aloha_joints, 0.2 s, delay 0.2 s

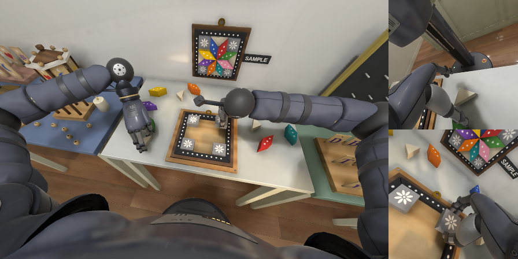R joints 81 30 -89 121 45 -92 91, 482 -51 55, 0 0 -100, 100 -2 0, 44, tips 15 15 124, 24 74 125, 6 74 125, -11 42 56, -22 42 51. L joints 73 61 -76 112 119 -100 -99, 357 245 60, 0 0 -100, 89 46 0, 96, tips 15 12 123, 24 -106 124, 6 -106 126, -10 -40 66, -21 -39 60. Torso joints 592. Base. Camera 121 10 492, 56 8 -83, 14 -99 0
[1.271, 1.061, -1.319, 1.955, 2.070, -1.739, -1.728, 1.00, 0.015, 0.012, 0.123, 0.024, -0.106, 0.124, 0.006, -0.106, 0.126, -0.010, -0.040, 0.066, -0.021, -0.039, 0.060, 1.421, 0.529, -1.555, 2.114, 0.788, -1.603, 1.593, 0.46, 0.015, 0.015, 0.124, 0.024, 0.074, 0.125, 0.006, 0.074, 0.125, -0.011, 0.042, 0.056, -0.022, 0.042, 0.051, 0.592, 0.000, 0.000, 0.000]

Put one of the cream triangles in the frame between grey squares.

[1.264, 1.058, -1.321, 1.953, 2.062, -1.733, -1.731, 0.66, 0.015, -0.010, 0.124, 0.024, -0.085, 0.126, 0.006, -0.083, 0.125, -0.010, -0.041, 0.065, -0.021, -0.039, 0.060, 1.401, 0.529, -1.574, 2.112, 0.757, -1.591, 1.590, 0.31, 0.016, 0.029, 0.122, 0.023, 0.068, 0.124, 0.006, 0.067, 0.123, -0.011, 0.043, 0.056, -0.021, 0.041, 0.052, 0.592, 0.000, 0.000, 0.000]
